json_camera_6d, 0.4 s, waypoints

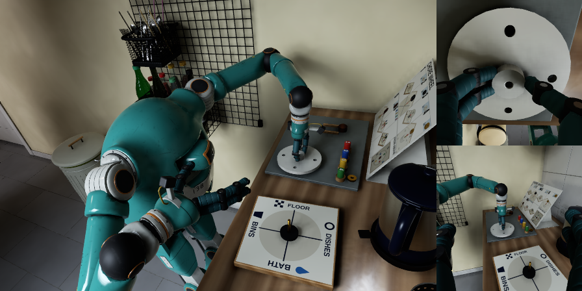R -8 65 632, 63 -48 61, 77 24 -59, 126, tips 0 -75 146, 12 74 147, -12 74 147. L 299 29 1110, 14 79 59, -46 58 -67, 32, tips 0 26 145, 12 -22 146, -12 -23 147. Base. Camera 777, -15 -79 -59
{"right": {"position": [-0.008, 0.065, 0.632], "rotation": [-0.138, -0.841, -0.523, 0.766, 0.244, -0.594], "gripper": 0.126, "thumb": [0.000, -0.075, 0.146], "index": [0.012, 0.074, 0.147], "middle": [-0.012, 0.074, 0.147]}, "left": {"position": [0.299, 0.029, 1.110], "rotation": [0.879, 0.173, -0.444, -0.455, 0.584, -0.672], "gripper": 0.032, "thumb": [0.000, 0.026, 0.145], "index": [0.012, -0.022, 0.146], "middle": [-0.012, -0.023, 0.147]}, "base": [0.000, 0.000, 0.000]}

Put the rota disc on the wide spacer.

{"right": {"position": [-0.007, 0.066, 0.633], "rotation": [-0.138, -0.841, -0.523, 0.766, 0.244, -0.595], "gripper": 0.126, "thumb": [0.000, -0.075, 0.146], "index": [0.012, 0.074, 0.147], "middle": [-0.012, 0.074, 0.147]}, "left": {"position": [0.281, 0.020, 1.041], "rotation": [0.879, 0.173, -0.445, -0.455, 0.585, -0.672], "gripper": 0.017, "thumb": [0.000, 0.007, 0.138], "index": [0.012, -0.009, 0.142], "middle": [-0.012, -0.007, 0.142]}, "base": [0.000, 0.000, 0.000]}
